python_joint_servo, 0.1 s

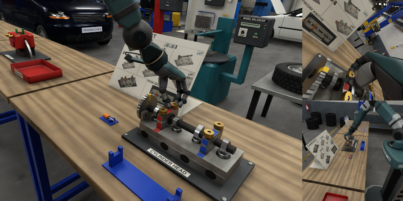R joints 44 47 102 -8 -22, 499 -420 976, -10 -22 -97, 90 -44 0, 17, tips 15 32 123, 21 64 125, 4 65 125. Torso joints 776. Base. Camera -38 -678 1279, 76 48 -45, 56 -82 7
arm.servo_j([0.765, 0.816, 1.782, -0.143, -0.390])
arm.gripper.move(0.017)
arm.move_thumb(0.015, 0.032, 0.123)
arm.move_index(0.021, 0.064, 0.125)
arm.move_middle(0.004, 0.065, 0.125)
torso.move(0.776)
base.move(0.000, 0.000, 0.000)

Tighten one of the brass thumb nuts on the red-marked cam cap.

arm.servo_j([0.775, 0.813, 1.769, -0.106, -0.246])
arm.gripper.move(0.002)
arm.move_thumb(0.018, 0.056, 0.114)
arm.move_index(0.020, 0.048, 0.120)
arm.move_middle(0.004, 0.055, 0.122)
